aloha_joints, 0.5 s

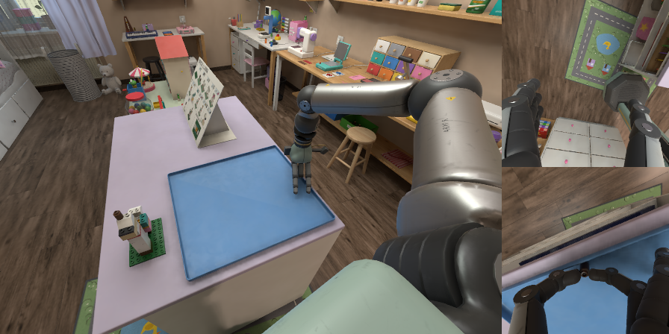R joints 111 63 -130 87 -69 10 -40, 516 -489 21, 1 0 -100, -89 46 0, 10, tips 0 -15 129, 23 99 133, 0 12 130, -23 99 133. L joints -7 139 -12 99 -58 44 -160, 421 556 251, 0 0 -100, 0 -100 0, 126, tips 0 76 145, 23 -74 147, 0 -74 147, -23 -74 147. Torso joints 642. Base. Head -32 43. Camera 124 -43 594, 62 -38 -69, -52 -85 0
[-0.129, 2.421, -0.218, 1.736, -1.007, 0.764, -2.785, 1.00, 0.000, 0.076, 0.145, 0.023, -0.074, 0.147, 0.000, -0.074, 0.147, -0.023, -0.074, 0.147, 1.935, 1.098, -2.263, 1.520, -1.205, 0.179, -0.692, 0.08, 0.000, -0.015, 0.129, 0.023, 0.099, 0.133, 0.000, 0.012, 0.130, -0.023, 0.099, 0.133, 0.642, 0.000, 0.000, 0.000, -0.550, 0.759]

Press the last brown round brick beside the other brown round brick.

[-0.129, 2.421, -0.219, 1.735, -1.007, 0.764, -2.786, 1.00, 0.000, 0.076, 0.145, 0.023, -0.074, 0.147, 0.000, -0.074, 0.147, -0.023, -0.074, 0.147, 2.019, 1.099, -2.219, 1.586, -1.315, 0.192, -0.652, 0.00, 0.000, -0.009, 0.126, 0.023, 0.091, 0.139, 0.000, 0.003, 0.126, -0.023, 0.091, 0.138, 0.642, 0.000, 0.000, 0.000, -0.549, 0.759]
